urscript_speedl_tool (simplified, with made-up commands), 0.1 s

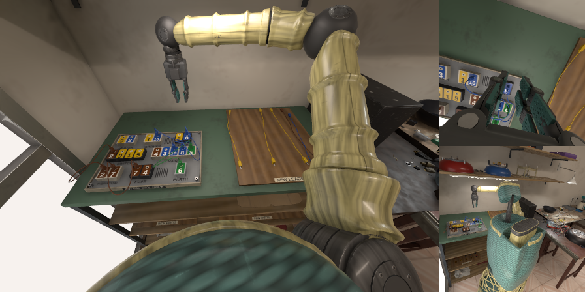R -171 321 622, 0 100 0, 100 0 5, 26. Base. Head -22 46. Camera 528, 0 72 69, 100 0 0

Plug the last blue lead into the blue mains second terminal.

speedl(in_tool([0.042, 0.279, -0.007, -0.02, 0.45, 0.05]), a=5)
rq_move(196)
set_base([0.000, 0.000, 0.00])
set_head([0.00, 0.00])
